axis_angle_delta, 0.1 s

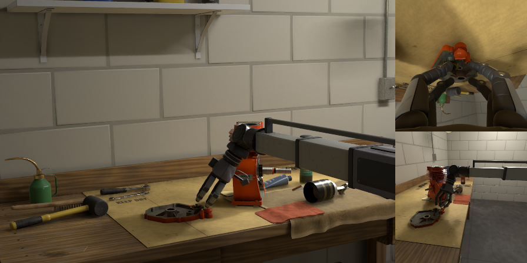R 798 -582 62, 55 15 -82, -26 96 0, 28, tips 18 -22 146, 18 22 146, -18 22 147, -18 -22 147. Camera 245 1074 531, 32 -94 -14, -95 -32 -2

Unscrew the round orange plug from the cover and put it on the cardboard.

position: 0.0 0.0 -1.1; gripper: 2.8; thumb: 0.0 0.1 0.0; index: 0.0 0.0 0.0; middle: 0.0 0.0 0.0; ring: 0.0 0.0 0.0
